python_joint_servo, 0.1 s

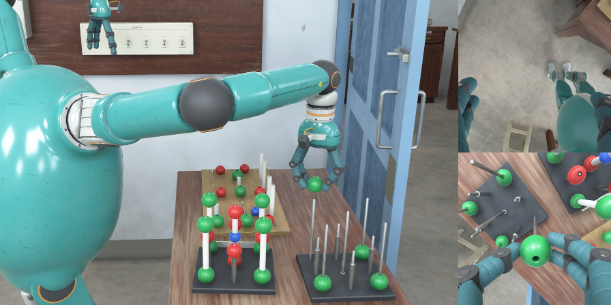R joints 82 107 -70 95 107 -90 -103, 377 -530 195, 0 0 -100, -37 93 0, 28, tips 0 -23 145, 12 22 146, -12 22 146. L joints 15 134 24 105 -39 100 -58, 294 326 389, 0 0 -100, 0 -100 0, 126, tips 0 75 145, 12 -74 147, -12 -74 147. Torso joints 478. Base. Camera -439 -1275 657, 58 74 -34, 79 -61 1
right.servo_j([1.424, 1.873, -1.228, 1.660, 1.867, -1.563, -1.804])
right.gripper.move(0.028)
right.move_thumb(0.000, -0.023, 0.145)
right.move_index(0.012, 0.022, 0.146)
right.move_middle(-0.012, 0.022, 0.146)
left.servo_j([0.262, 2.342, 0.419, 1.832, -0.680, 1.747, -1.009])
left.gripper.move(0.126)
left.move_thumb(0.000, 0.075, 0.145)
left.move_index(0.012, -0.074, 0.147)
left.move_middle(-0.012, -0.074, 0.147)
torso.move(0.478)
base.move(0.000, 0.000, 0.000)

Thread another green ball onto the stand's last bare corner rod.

right.servo_j([1.398, 1.875, -1.242, 1.674, 1.864, -1.524, -1.803])
right.gripper.move(0.013)
right.move_thumb(0.000, -0.015, 0.143)
right.move_index(0.012, 0.017, 0.144)
right.move_middle(-0.012, 0.015, 0.144)
